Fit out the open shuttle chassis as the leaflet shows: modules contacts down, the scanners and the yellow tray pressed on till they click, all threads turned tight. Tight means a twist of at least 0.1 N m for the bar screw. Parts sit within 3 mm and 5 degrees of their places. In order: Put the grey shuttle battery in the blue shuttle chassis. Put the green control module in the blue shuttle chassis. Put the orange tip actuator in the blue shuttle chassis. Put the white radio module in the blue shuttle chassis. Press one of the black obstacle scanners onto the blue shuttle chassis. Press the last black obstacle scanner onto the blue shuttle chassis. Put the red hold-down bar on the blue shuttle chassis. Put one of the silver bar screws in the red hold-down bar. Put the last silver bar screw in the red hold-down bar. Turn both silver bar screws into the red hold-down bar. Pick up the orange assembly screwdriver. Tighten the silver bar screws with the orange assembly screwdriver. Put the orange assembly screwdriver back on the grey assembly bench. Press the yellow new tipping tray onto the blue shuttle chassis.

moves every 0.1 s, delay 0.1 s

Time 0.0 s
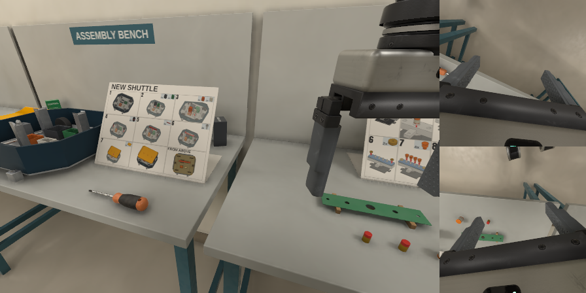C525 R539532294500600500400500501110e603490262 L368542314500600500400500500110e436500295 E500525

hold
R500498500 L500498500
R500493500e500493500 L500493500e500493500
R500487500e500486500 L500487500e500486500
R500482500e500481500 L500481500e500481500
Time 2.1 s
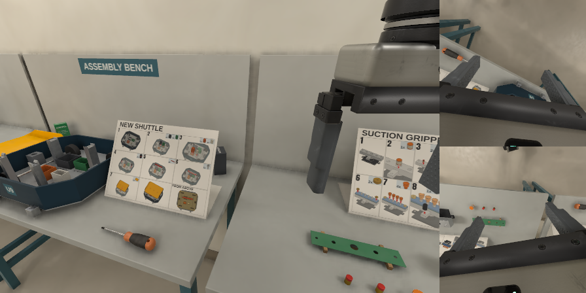C525 R539532294500600501400500501110e603490262 L368542314500600500400500500110e436500295 E500525

hold
hold
hold
hold
E500505
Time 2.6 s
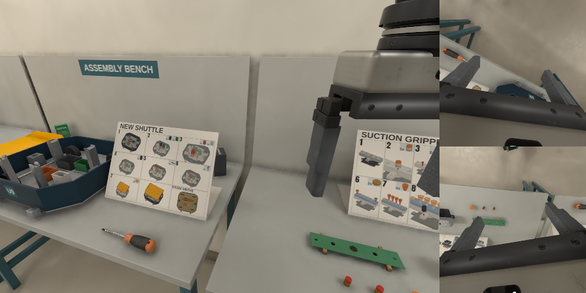C525 R539532294500600500400500501110e603490262 L368542314500600500400500500110e436500295 E500525

E500526
E501553
E501572
E501571
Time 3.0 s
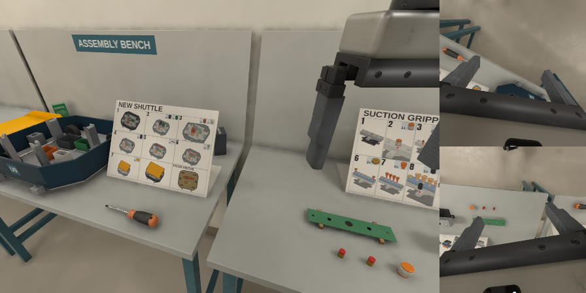C535 R540528295500600500400500501110e603486263 L368539315500600500400500501110e436496297 E500535

E500548
hold
hold
hold
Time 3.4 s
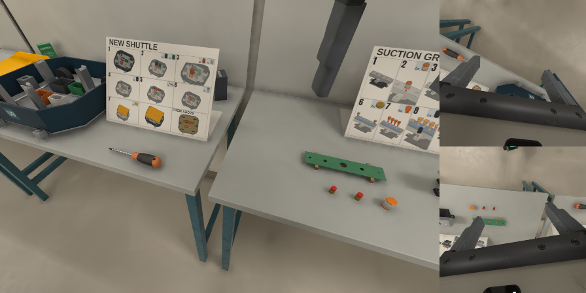C544 R540525296500600500400500501110e603483264 L368535317500600500400500501110e436493298 E500545

hold
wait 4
L498499498500499501500
L497497497499498502500
L495496495498497502500
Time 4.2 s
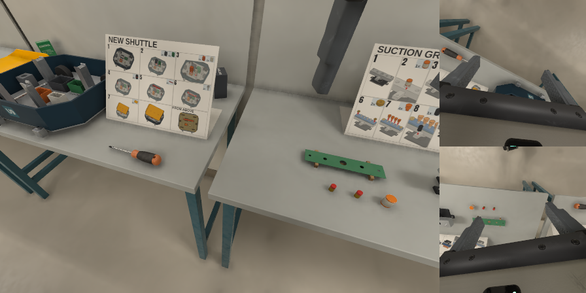C544 R540525296500600500400500501110e603483264 L367535316499600499400498499110e436493298 E500545

L494495493498496503500e498506503
L492494492498495504500e499508504
L492492491498494505500e499507504
L491490489497493506500e499507504
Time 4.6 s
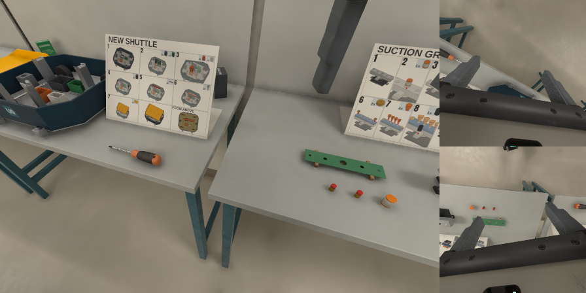C544 R540525296500600500400500501110e603483264 L364532313493600496401492492110e436496300 E500545

L490489488497492507500e499509504
L490487488497492508500e499510504
L491485487496491509500e499511505
L492482487496491510500e499510505
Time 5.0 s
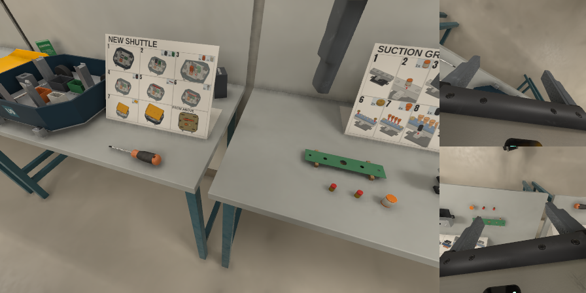C544 R540525296500600500400500501110e603483264 L360526308481598489404480480110e435500302 E500545

L493480487496490511500e498512505
L495478488495490512500e498515506
L497476489495490513500e498515506
L499474491495490514500e498515505
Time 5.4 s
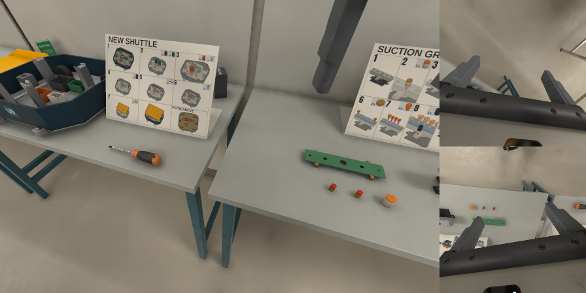C544 R540525296500600501400500501110e603483264 L357516302466592479414461468110e435506304 E500545

L502472493495490515500e498517505
L506471495495491516500e499518505
L509471498495492517500e499519505
L513471502495492518500e499520504
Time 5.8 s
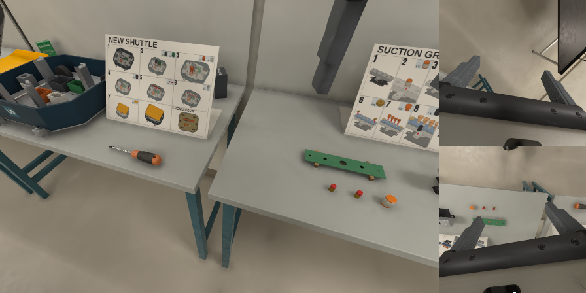C544 R540525296500600501400500501110e603483264 L359505300451581469429442461110e434511306 E500545

L517472506495493520500e500522504
L521474509495494520500e500522504
L525475513495495520500e500521503
L529479517495496521500e500524502
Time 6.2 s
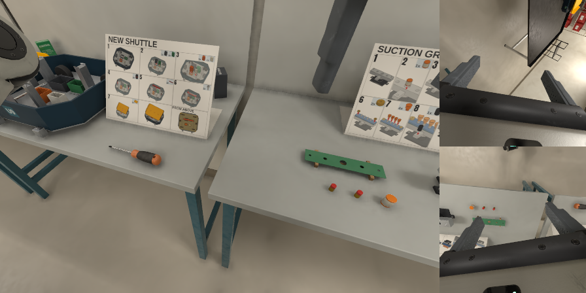C544 R540525296500600501400500501110e603483264 L369491304431558456458419460110e434523308 E500545

L533483519495497522500e499524502
L537483518495497523500e498524500
L543481510495495524500e500520500
L551476497497493525500e499516499
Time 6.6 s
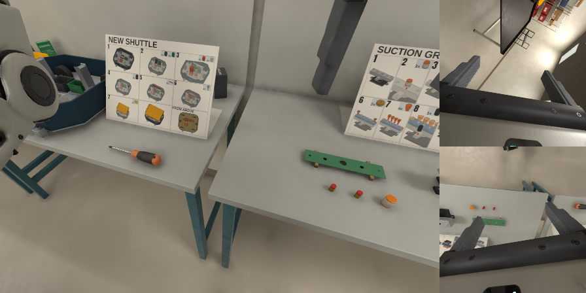C544 R540525296500600500400500501110e603483264 L386483311418526449491407465110e434533308 E500545

L561472483500490527500e500512499
L570473473502487528500e499508499
L579478468504486528500e501503500
L586486465506485527500e505499501
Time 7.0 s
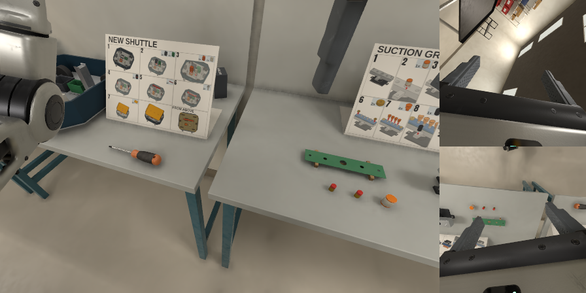C544 R540525296500600500400500501110e603483264 L412473303422497438531411465110e434537308 E500545

L590495463508482526500e506497501
L587503462511478526500e502493501
L578509466513473524500
L567511474513469522500
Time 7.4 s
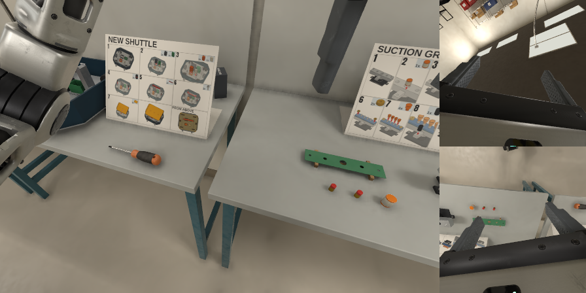C544 R540525296500600500400500501110e603483264 L454473285453480414576441472110e436535308 E500545

L560513485512466520500e487490499
L556515496512464518500e486492498
L553517506512464517500e484491497
L549520515512465516500e483490497
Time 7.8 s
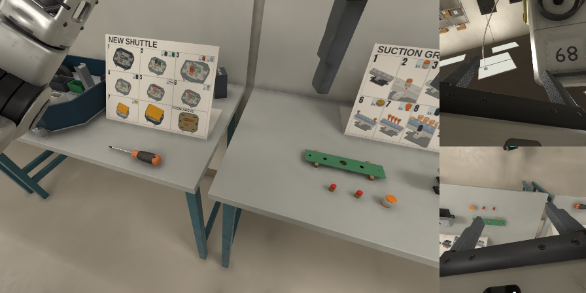C544 R540525296500600500400500501110e603483264 L479480283506491401594468508110e430532307 E500545

L544523523512466515500e483489496
L538525528512468515500e484488496
L529527531513470516500e484489495
L519530530515472519500e481487493
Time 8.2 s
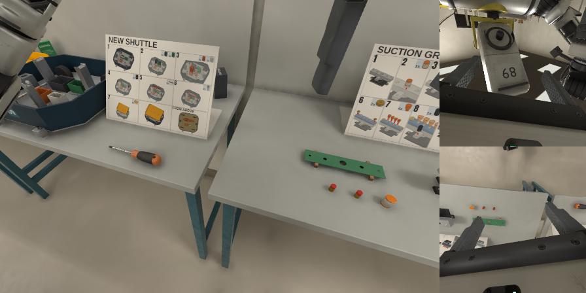C544 R540525296500600500400500501110e603483264 L495492294550515414587486548110e423528306 E500545

L507533527516474523500e479481492
L496534522516476527500e476478489
L485534519515477530500e476478487
L476532517513478530500
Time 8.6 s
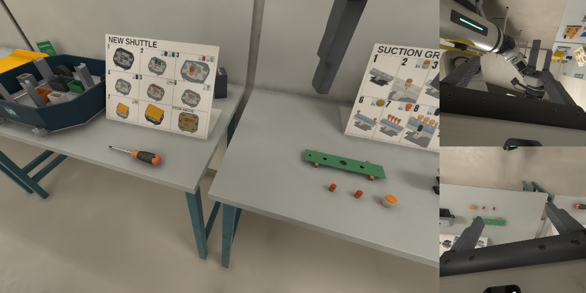C544 R540525296500600501400500501110e603483264 L495507304562555444566502575110e413519301 E500545

L470529516512478529500
L467524514511478527500
L466519513510479524500
L468514512509480520500
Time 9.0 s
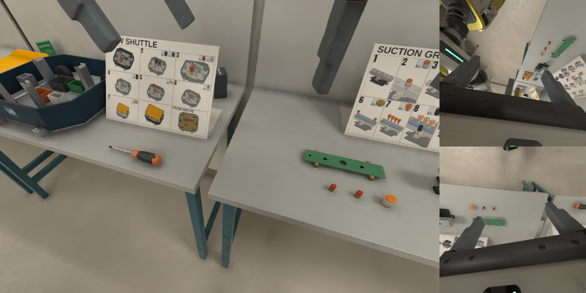C544 R540525296500600500400500501110e603483264 L480518311546585475534509594110e403511294 E500545

L470511511508482516500
L473508509506485513500
L478505507505488510500
L482504505504490508500
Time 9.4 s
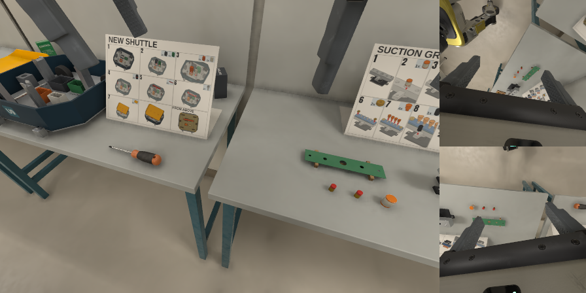C544 R540525296500600500400500501110e603483264 L470522315533594492511504599110e399508289 E500545

L487503503503492506500
L492501502502495504500
L496500501
hold
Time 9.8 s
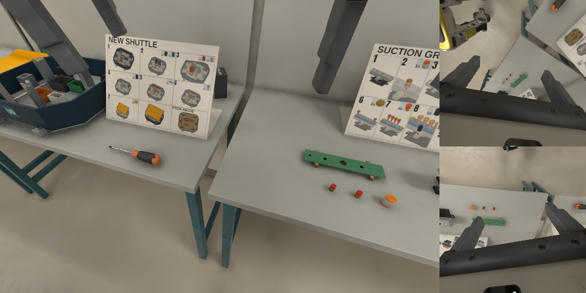C544 R540525296500600500400500501110e603483264 L464523316526597500501500600110e396507287 E500545

hold
Le500496498
L500500500500500504500
L498500500501500508500e507488500
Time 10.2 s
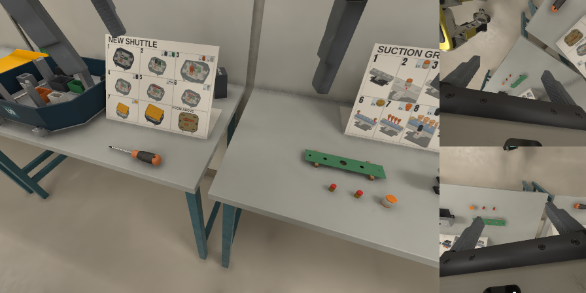C544 R540525296500600500400500501110e603483264 L464522316524597499501500600110e397505286 E500545

L497501501501500513500e511479499
L496501500500500516500e514474497
L497500500500500513500e513479498
L498500500500500508500
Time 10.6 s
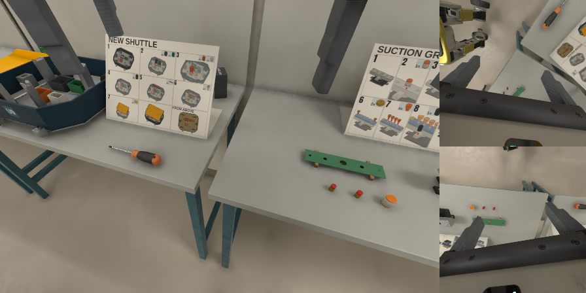C544 R540525296500600500400500501110e603483264 L463523316504600500501500600110e402496286 E500545

L498500500500500504500
hold
hold
hold
B500500502
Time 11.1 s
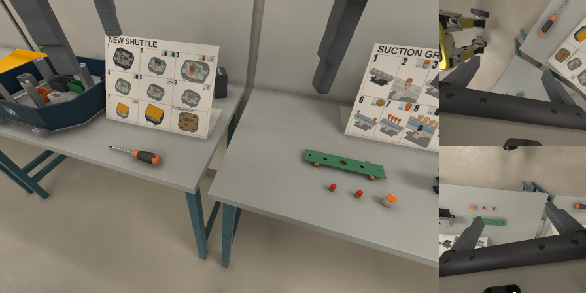C544 R540525296500600500400500501110e603483264 L462523316500600500501500600110e403495286 E500545

B500500508
B500500516
L500500500 B500500525
B500500533
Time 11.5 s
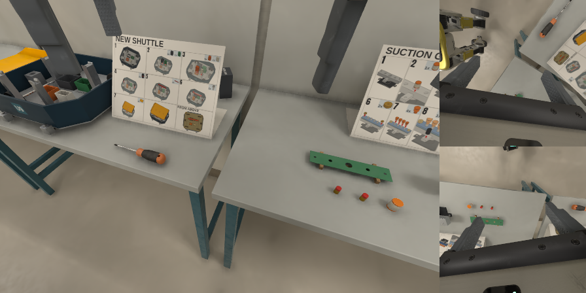C544 R540525296500600500400500501110e603483264 L463523316500600500501500600110e403495286 E500545

R499500500 L499500500 B500500541
B500500548
B500500555
B500500561
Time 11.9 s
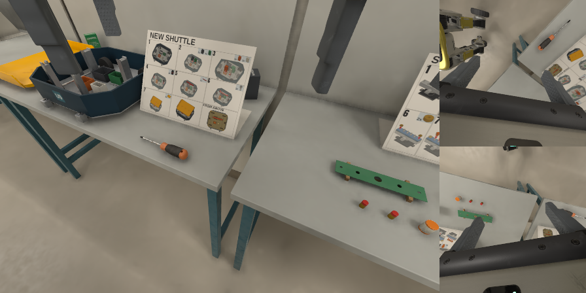C544 R539525296500600500400500501110e603483264 L462523316500600500501500600110e403495286 E500545

B500500566
B500500571
B500500575
R499500500 B500500577
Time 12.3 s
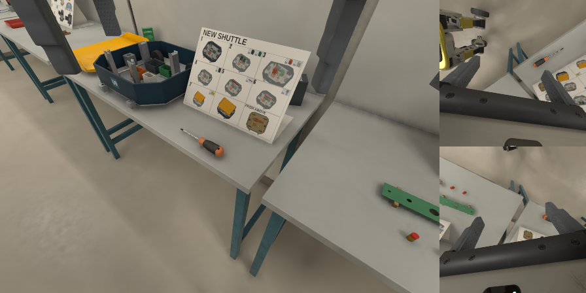C544 R539525296500600500400500501110e603483264 L462523316500600500501500600110e403495286 E500545

B500500579
B500500580
B500500580
B500500579
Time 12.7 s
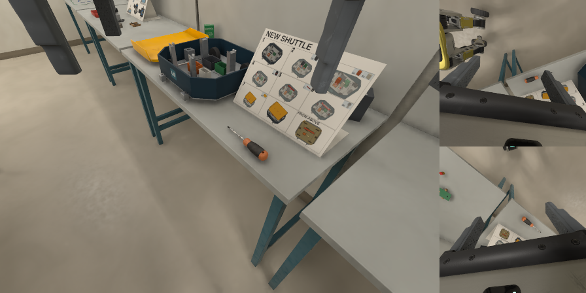C544 R539525296500600500400500501110e603482264 L462523316500600500501500600110e403495286 E500545

B500500578
B500500575
B500500571
B500500567
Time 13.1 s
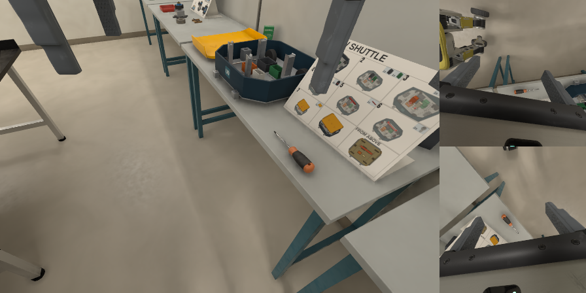C544 R539525296500600500400500501110e603482264 L462523316500600500501500600110e403495286 E500545

R501500500 B500500562
B500500556
B500500549
B500500542
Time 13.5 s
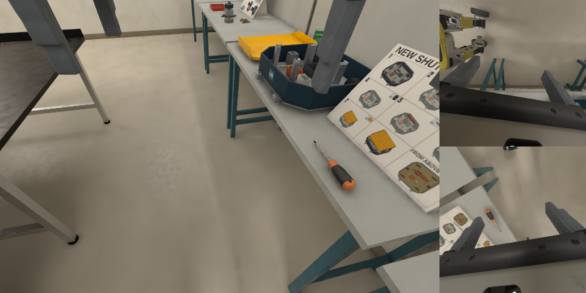C544 R539525296500600500400500501110e603483264 L462523316500600500501500600110e403495286 E500545

B500500534
B500500526
L501500500 B500500518
R501500500 B500500510
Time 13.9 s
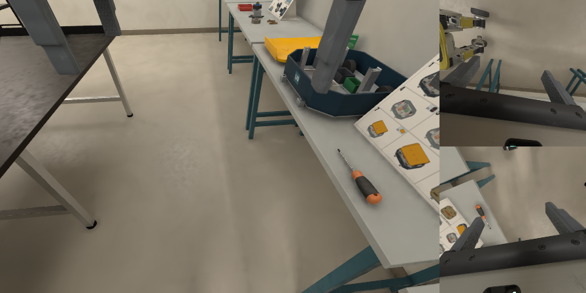C544 R539525296500600500400500501110e603483264 L462523316500600500501500600110e403495286 E500545

B503500503
B511500499
B523500499
B535500500
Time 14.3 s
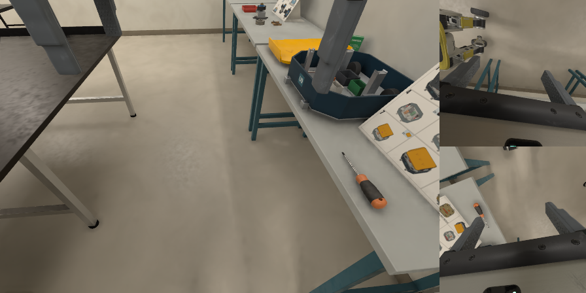C544 R540525297500600501400500501110e603483264 L463523317500600501501499600110e403495285 E500545

B546500500
B554500500
B559500500
B562500500
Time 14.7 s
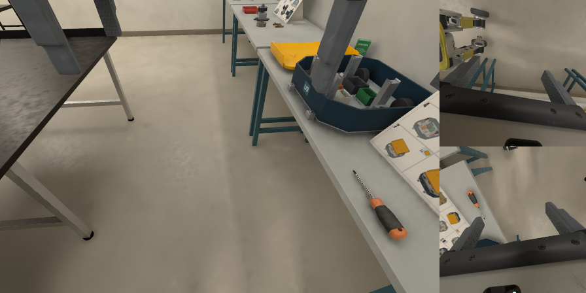C544 R540525297500600501400500501110e603483261 L463523316500600500501500600110e403495283 E500545

R500500500 B563500500
B561500500
B557500500
B551500500
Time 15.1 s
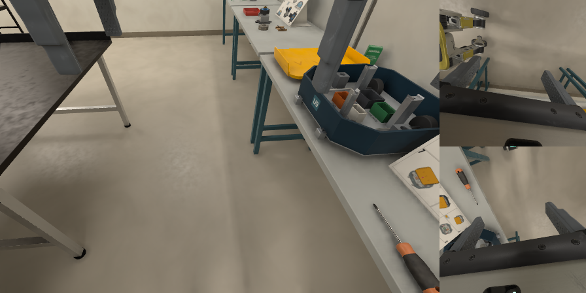C544 R540525296500600500400500501110e603483261 L463523316500600500501500600110e403495282 E500545

B542500499
B532500499
B520500500
B509500500
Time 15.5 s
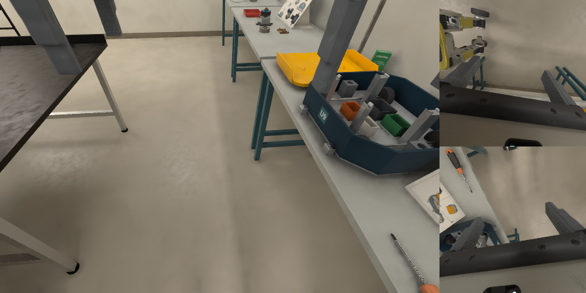C545 R540525296500600500400500501110e603483264 L463523316500600500501500600110e403495285 E500545

L500499498 B505500495
B512500485
B523499474
B534499463
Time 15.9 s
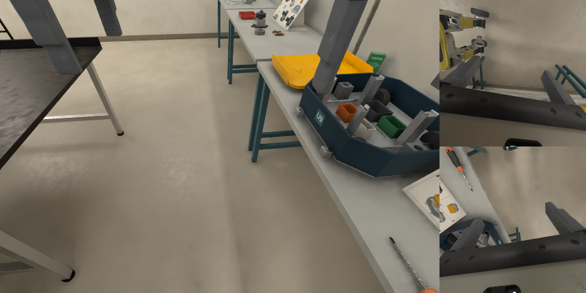C544 R540524296500600501400500501110e603483265 L463523317500600501501499600110e403495287 E500545

L501501503 B543498454
R501500500 L501500501 B550498445
B556497438
B561496432
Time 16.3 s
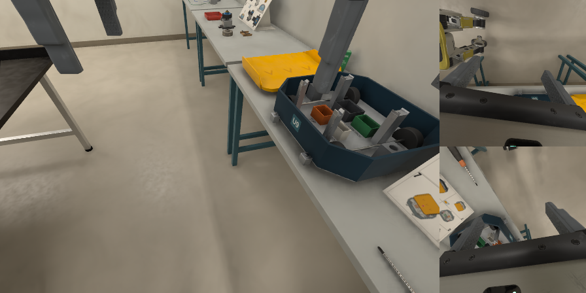C544 R540524296500600501400500501110e603483264 L463523317500600500501500600110e403495286 E500545

R501501501 L501501501 B564496429
B566496427
L501500500 B566495426
B565495427
